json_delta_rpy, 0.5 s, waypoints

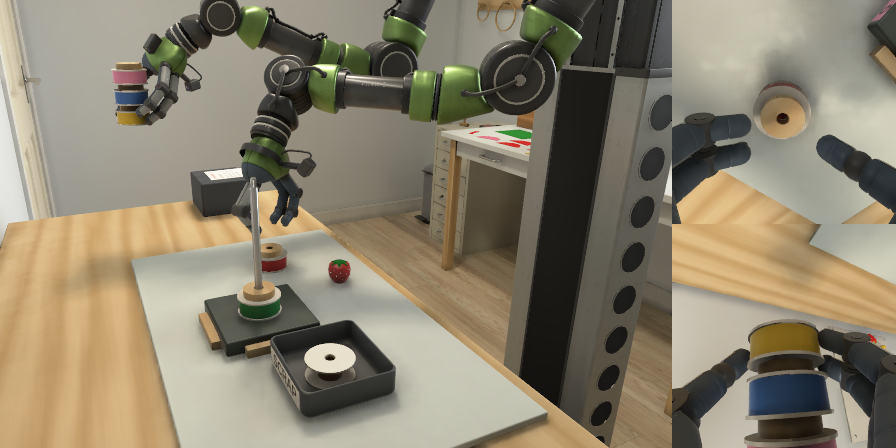R 727 -262 248, 58 35 -73, -52 86 0, 50, tips 0 -34 145, 12 34 147, -12 34 147. L 561 -42 75, 0 0 -100, 82 57 0, 45, tips 0 32 129, 12 -31 130, -12 -31 131. Base. Camera 808 758 388, -39 -85 -34, -91 42 0

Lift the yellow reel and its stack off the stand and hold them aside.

{"right": {"position": {"x": -0.1, "y": 0.0, "z": 0.3}, "grip": 0.28, "thumb": {"thumb_x": 0.0, "thumb_y": 12.4, "thumb_z": -2.2}, "index": {"index_x": 0.0, "index_y": -11.7, "index_z": -2.0}, "middle": {"middle_x": 0.0, "middle_y": -11.7, "middle_z": -2.0}}, "left": {"position": {"x": 0.0, "y": -0.5, "z": 8.1}, "rotation": {"roll": 0.0, "pitch": 0.1, "yaw": 0.0}, "grip": 0.48, "thumb": {"thumb_x": 0.0, "thumb_y": 12.0, "thumb_z": 10.0}, "index": {"index_x": 0.0, "index_y": -11.0, "index_z": 10.0}, "middle": {"middle_x": 0.0, "middle_y": -11.0, "middle_z": 10.0}}, "base": {"forward": 0.1, "left": -0.1, "turn_left": 0.0}}
